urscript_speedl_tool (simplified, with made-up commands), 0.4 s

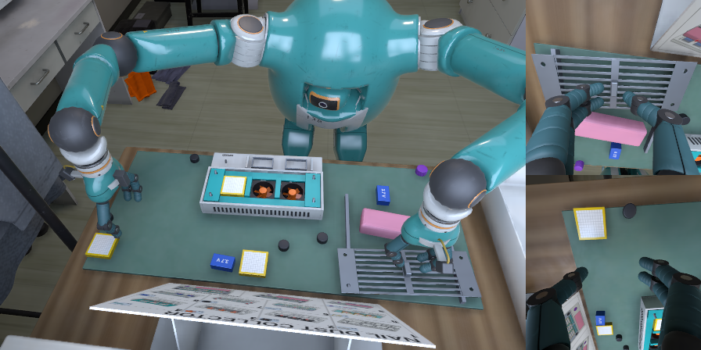R -307 624 439, 2 100 1, 13 -1 99, 72, tips 0 -45 146, 12 44 147, -12 44 147. L 263 654 335, 0 100 0, -100 0 5, 26, tips 0 22 145, 12 -21 147, -12 -21 147. Base. Camera 1519, -3 76 65, 100 3 0

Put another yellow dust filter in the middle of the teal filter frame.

right: speedl(in_tool([0.131, -0.086, 0.056, 0.01, -0.01, 0.02]), a=5)
right: rq_move(108)
right: set_thumb([0.000, 0.000, 0.000])
right: set_index([0.000, 0.000, 0.000])
right: set_middle([0.000, 0.000, 0.000])
left: speedl(in_tool([0.000, 0.000, 0.000, 0.00, 0.00, 0.00]), a=5)
left: rq_move(202)
left: set_thumb([0.000, 0.000, 0.000])
left: set_index([0.000, 0.000, 0.000])
left: set_middle([0.000, 0.000, 0.000])
set_base([0.000, 0.000, 0.000])
